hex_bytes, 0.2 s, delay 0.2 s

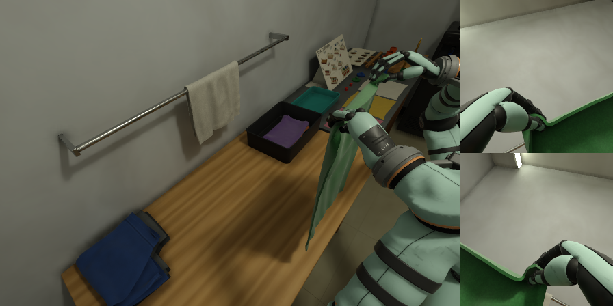R 325 272 510, -84 54 3, -48 -77 42, 0, tips 10 40 104, 17 49 106, 4 50 106. L 181 271 345, -14 54 83, 48 77 -42, 0, tips 11 -40 104, 18 -48 106, 4 -50 107. Base. Camera 1644, -6 68 73, 100 9 0

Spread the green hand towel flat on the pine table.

800800800800800800FFF800800800800800800800800800800800800800800800FFF800800800800800800800800800800800800
